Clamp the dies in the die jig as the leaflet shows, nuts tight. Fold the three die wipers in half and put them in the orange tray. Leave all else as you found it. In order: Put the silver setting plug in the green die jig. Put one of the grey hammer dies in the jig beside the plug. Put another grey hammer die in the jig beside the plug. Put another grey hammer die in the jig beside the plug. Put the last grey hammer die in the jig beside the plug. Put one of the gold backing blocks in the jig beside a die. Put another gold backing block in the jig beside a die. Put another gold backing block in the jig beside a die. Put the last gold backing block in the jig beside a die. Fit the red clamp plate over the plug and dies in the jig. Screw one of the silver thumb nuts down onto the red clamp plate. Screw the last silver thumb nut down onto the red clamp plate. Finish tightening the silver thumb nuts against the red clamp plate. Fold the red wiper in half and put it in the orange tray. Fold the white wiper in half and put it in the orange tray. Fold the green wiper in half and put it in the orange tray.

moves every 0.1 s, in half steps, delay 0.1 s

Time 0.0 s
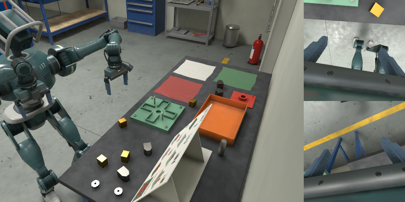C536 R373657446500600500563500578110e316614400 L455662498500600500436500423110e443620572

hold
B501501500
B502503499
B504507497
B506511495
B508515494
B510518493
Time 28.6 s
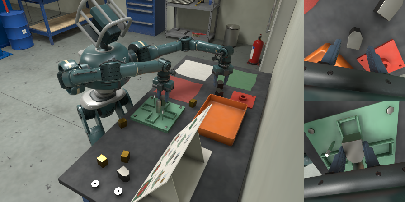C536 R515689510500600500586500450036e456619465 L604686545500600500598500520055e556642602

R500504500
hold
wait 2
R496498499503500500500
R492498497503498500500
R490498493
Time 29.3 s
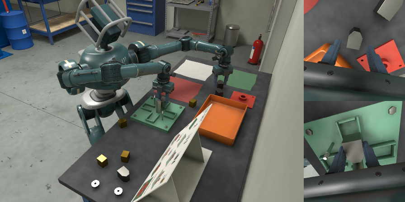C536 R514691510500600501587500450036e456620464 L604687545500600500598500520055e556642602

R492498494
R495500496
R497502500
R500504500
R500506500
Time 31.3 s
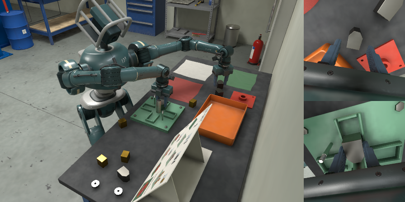C536 R513696509500600501587500450036e456623463 L604687545500600500598500520055e556642602

hold
R499500502500500500514
hold
hold
hold
hold
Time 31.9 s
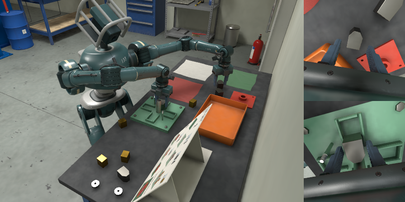C536 R513696509500600501587500450050e456622463 L604686545500600500598500520055e556642602

hold
R500480500500500500506
R502454501
R500426497
R492416484500496500500
R477428455499490502500
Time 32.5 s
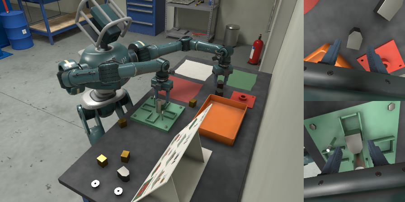C536 R513685508500600501587500451056e455619463 L604686545500600500598500520055e556642602

R463452427499482502500
R455474411500478500500
R454486405500476500500
R454496405499472502500e434504438
R457500405499470502500e435508443
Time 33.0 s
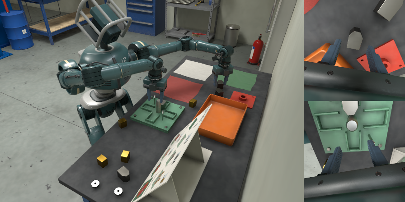C536 R502675488501600501595499467056e441614449 L604686545500600500598500520055e556642602

R459502401499468502500e437514447
R460504400500466503500e436518452
R462506401499464502500
R464508402500464500500
R465508401499464502500
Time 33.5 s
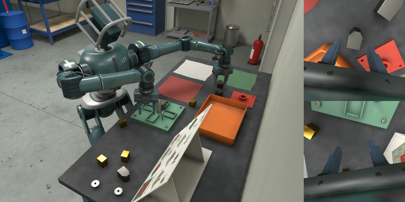C536 R491676460501600501600499501056e420620433 L604686545500600500598500520055e556642602

R468508400499464502500
R468508400499464502500
R466510402500464500500
R468510400500464500500
R468512400499464502500
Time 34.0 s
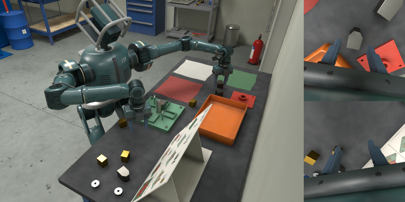C536 R482678436500600501595499530056e409625428 L604686545500600500598500520055e556642602

R466514399497466500500
R465520403497470500500e470512493
R465528403499472502500
R470534407500472500500
R473540417500476500500
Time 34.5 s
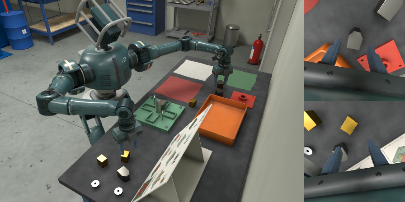C536 R473685408500600501582499558056e400632425 L604686545500600500598500520055e556642602

R476536429497480500500
R481528448497486500500
R489520464500490500500
R494512481500494500500
hold
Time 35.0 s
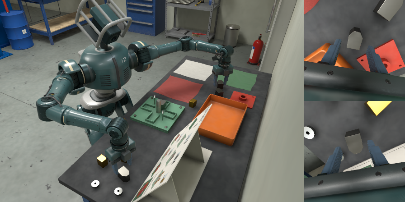C536 R469692396500600501574499567056e399636424 L604686545500600500598500520055e556642602

hold
hold
hold
R503506502
R506514502
R504524501499498502500
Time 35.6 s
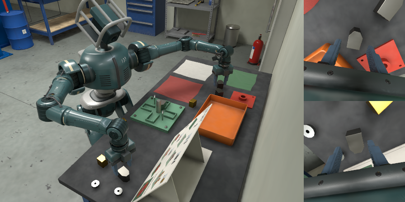C536 R469692396500600500574499567056e400636424 L604686545500600500598500520055e556642602

R502530501
R502530501
R500526500
R500520500
R500514500
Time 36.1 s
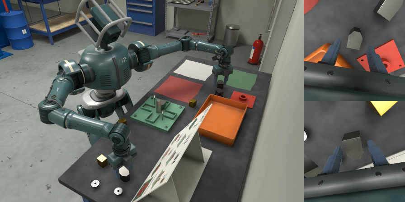C536 R470699396500600500573500568056e401639424 L604686545500600500598500520055e556642602

R500506500
hold
hold
hold
R500500500498500499460
R500500500498500499460
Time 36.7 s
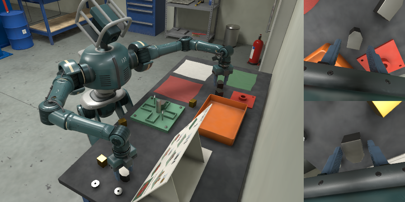C536 R469701396500600500573500568056e400640424 L604686545500600500598500520055e556642602

R500500500500500500460
hold
hold
R500500500500500500460
R500500500500500500461
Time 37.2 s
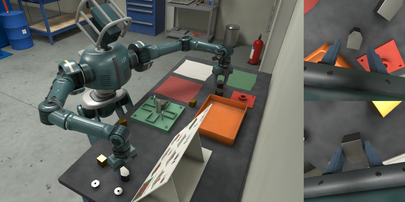C536 R470701396500600500573500568039e400640424 L604686545500600500598500520055e556642602

hold
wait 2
R502480501
R500458503500498500500
R502430507501496498500
R502416517501496498500
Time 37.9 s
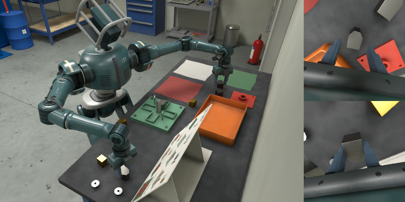C536 R469696396500600500573500569036e400637424 L604686545500600500598500520055e556642602

R509428544500494500500
R514456574500494500500
R517478590500494500500e495478504
R516484592500494500500
R517486593500494500500
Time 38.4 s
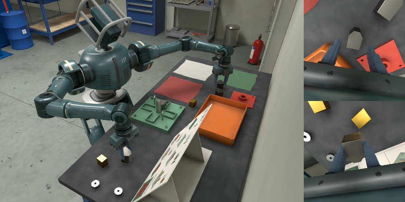C536 R472683412500600500569500572036e399630425 L604686545500600500598500520055e556642602

R520488593503494500500
R520490593503494500500
R518492592500494500500
R517492593500494500500
R518494592500494500500e533484510
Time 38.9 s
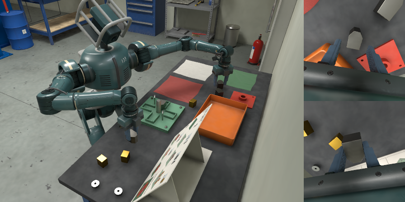C536 R477681436500600500565500576036e404628426 L604686545500600500598500520055e556642602

R520496593501492498500e539484512
R520496593500492500500e540484513
R518496592502492501500e546488515
R518496592502490501500e550490517
R517498593501488498500e551488521
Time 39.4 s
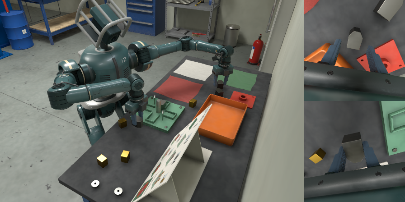C536 R482681460500600500559500580036e416625430 L604686545500600500598500520055e556642602

R517498593501488498500e555488527
R518498592500490500500e560490530
R521498591500492500500e563490536
R527498591500494500500e564488541
R531498589500494500500e566494545
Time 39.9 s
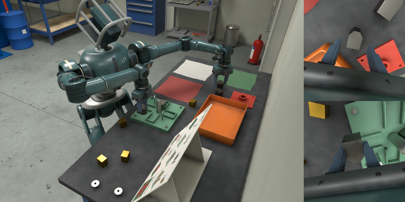C536 R487681482500600500552500585036e428622436 L604686545500600500598500520055e556642602

R535502587e567496551
R536508582e563498553
R530522563501500498500e550508543
R521534541e534514528
R510538520e517518510
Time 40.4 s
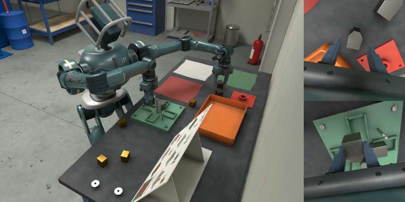C536 R496684503500600500550500587036e445622449 L604687545500600500598500520055e556642602

R501532506e508512503
R500516500
hold
R500496500
hold
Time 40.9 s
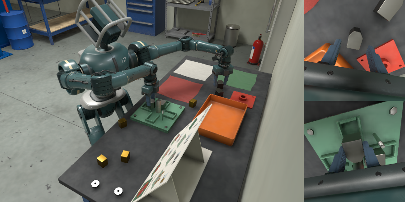C536 R497691506500600500550500587036e448625451 L604686545500600500598500520055e556642602

hold
R502498497
R506498495499500502500
R508502493
R506504495
R505506496
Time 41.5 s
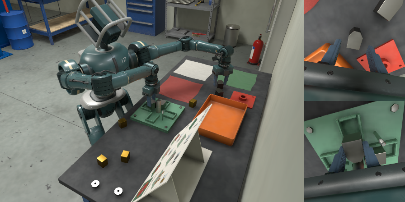C536 R498691505499600500550501586036e448625451 L604686545500600500598500520055e556642602

R501504498
R500504500
R500504500
R500506500
R500506500
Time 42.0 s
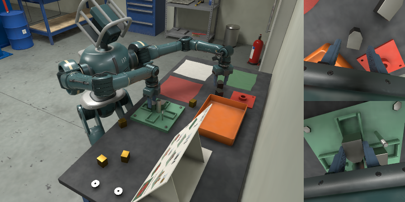C536 R499693505500600500550501587036e449626451 L604686545500600500598500520055e556642602

R500506500
R500504500
R500504500
R500504500
R500504500
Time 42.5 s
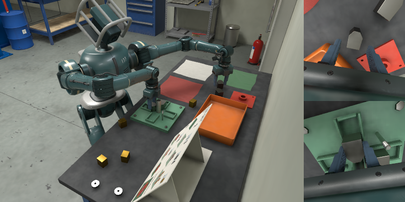C536 R499696504500600500550500586036e449628451 L604686545500600500598500520055e556642602

R500504500
R500498500
hold
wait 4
R500498500500500500514
R500500500
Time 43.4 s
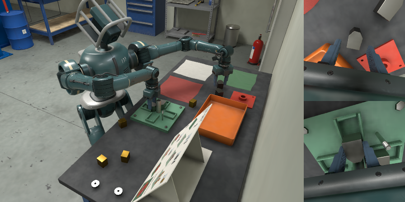C536 R499695504500600500550500587036e449628451 L604686545500600500598500520055e556642602

hold
hold
hold
hold
R497478500500498500506
R496454502500500500500
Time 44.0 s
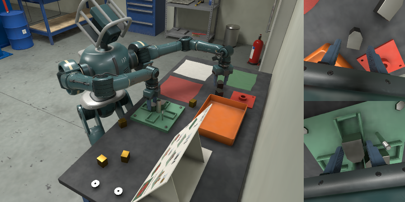C536 R499695504500600500550500587051e449628451 L604686545500600500598500520055e556642602

R494430498500506500500
R490422490502512501500
R485438476500522500500
R482466464500532500500
R480482457500536500500
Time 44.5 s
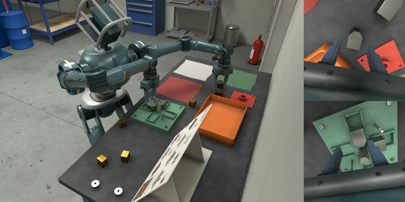C536 R496679501500600500560500580056e444620449 L604686545500600500598500520055e556642602

R478488456500536500500
R480492457500536500500
R480494457500538500500
R481494458500538500500e463488479
R481496458500536500500e463488482
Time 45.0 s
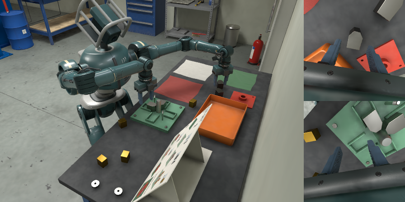C536 R490676489500600500585500553056e433617441 L604686545500600500598500520055e556642602

R481498458500536500500e465490483
R481500458502536501500
R484500458500536500500
R484500458500536500500
R484500458500536500500
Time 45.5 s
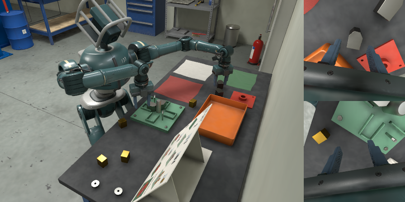C536 R486676479500600500597500526056e425616438 L604686545500600500598500520055e556642602

R484500458500536500500
R487500458499538502500
R487500458499538502500
R487502458500536500500
R487502458500536500500
